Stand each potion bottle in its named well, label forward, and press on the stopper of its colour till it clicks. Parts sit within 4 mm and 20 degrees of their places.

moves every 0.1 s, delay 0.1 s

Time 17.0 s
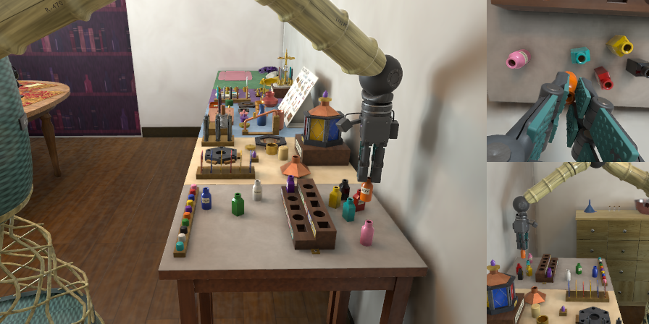C523 R573587444503600500527499596010e475471405

R449490525500521502500e473464521
R449496525500521502500e473469524
R449500526500521501500
R453504524500521501500
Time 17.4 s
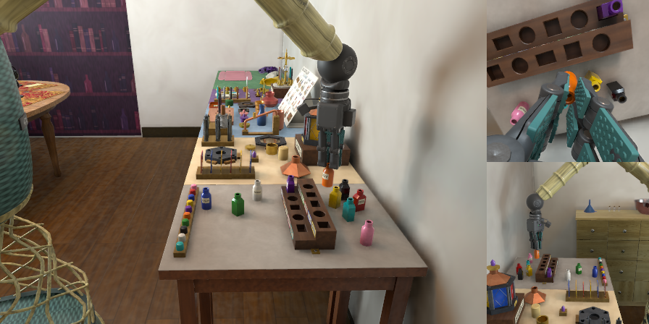C523 R551584455502600499556500583010e464455414

R461507519501521501500
R472511514501520501500
R482516509501518502500
R490519506500514501500
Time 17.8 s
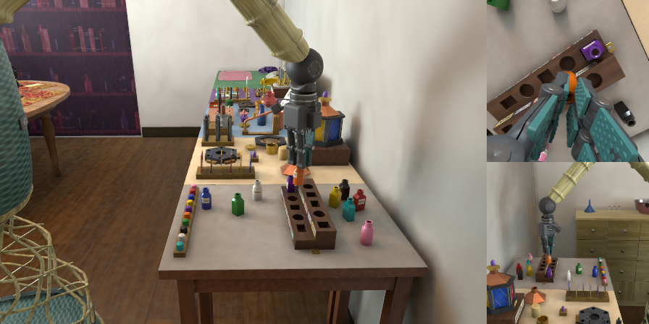C523 R535587462501600500578500562010e454448426

R496522503500509500500
R499518501500505500500
R500508500
hold
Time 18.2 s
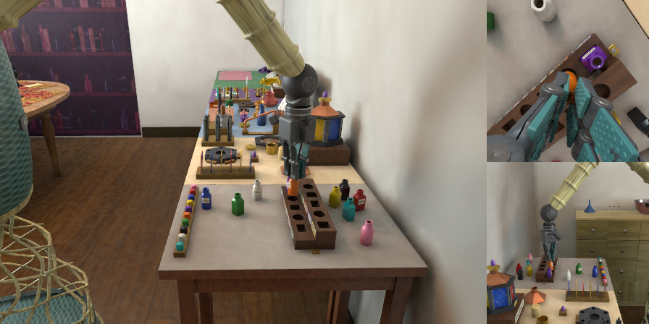C523 R534596463500600499585501552010e455452431

hold
R500500500
R500502500500503499500
R499505500500508498500
